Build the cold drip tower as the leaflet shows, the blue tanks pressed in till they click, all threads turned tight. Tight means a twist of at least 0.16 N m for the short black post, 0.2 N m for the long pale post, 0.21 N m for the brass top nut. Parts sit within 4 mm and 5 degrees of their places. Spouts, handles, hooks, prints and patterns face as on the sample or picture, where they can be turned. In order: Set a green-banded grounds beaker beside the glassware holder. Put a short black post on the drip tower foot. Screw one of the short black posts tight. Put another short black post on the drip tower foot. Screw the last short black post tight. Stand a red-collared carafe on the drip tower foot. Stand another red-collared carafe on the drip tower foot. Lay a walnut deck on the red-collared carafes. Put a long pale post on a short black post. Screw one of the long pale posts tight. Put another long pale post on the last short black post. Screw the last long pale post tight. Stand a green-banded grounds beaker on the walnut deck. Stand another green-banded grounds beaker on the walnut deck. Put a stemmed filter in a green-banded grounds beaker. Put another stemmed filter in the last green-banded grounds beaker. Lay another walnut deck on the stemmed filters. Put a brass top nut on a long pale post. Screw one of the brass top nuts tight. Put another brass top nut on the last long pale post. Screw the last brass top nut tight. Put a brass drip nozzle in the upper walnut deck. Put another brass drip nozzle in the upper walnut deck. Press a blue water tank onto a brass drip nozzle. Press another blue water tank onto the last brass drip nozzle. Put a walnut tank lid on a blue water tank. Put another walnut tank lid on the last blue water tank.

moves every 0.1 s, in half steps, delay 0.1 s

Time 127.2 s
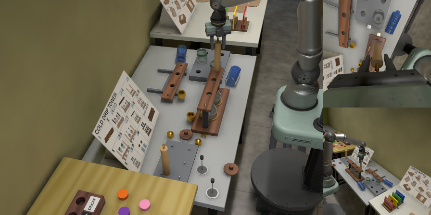C542 R549733603500600500597500525040e626647564

R500500500500398500500
R500500500500398500500
R500500500500398500500
R500500500500398500500
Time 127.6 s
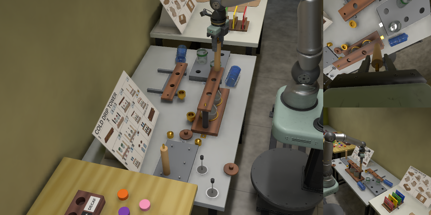C542 R549733603500600500551500586040e626647564

R500500500500398500500
R500500500500398500500
R500500500500398500500
R500500500500398500500
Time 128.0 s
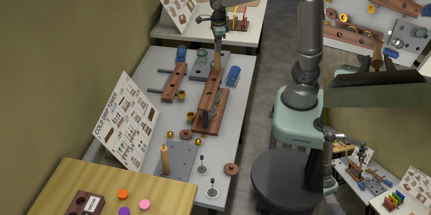C542 R549733603500600500475500597040e626647564

R500500500500398500500
R500500500500398500500
R500500500500398500500
R500500500500398500500
